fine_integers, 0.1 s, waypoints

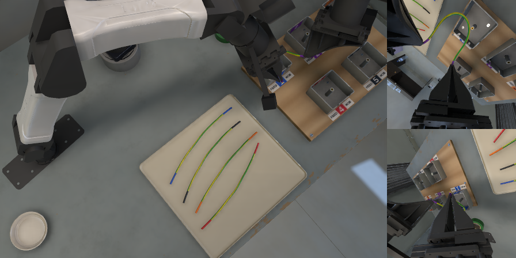R 355 159 939, 32 42 -85, -34 -78 -52, 3. L 361 249 938, 28 -34 -90, -22 89 -41, 2. Camera 444 -183 1552, -21 21 -95, 71 70 0
35466,15911,93850,-25537,5833,-3171,312,36086,24904,93816,-4071,28246,-5681,196

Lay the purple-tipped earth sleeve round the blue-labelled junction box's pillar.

34552,18817,93062,-25433,4373,-3179,200,35490,25848,93057,-2470,28304,-6491,45
